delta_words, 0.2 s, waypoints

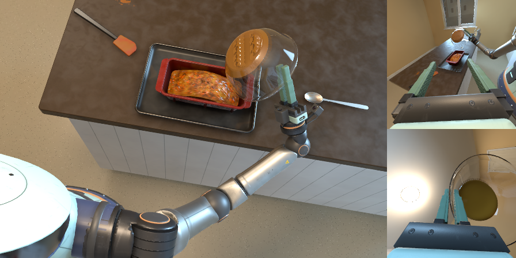R 272 809 479, -33 -70 63, -42 71 57, 10. L -420 760 427, 94 16 29, 29 3 -96, 80. Camera 1995, 6 93 36, 100 -6 0

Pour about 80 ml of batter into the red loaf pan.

R right 9 down 4 near 3 tipaway 2 tipleft 5 close 10 L left 1 near 1 tipaway 0
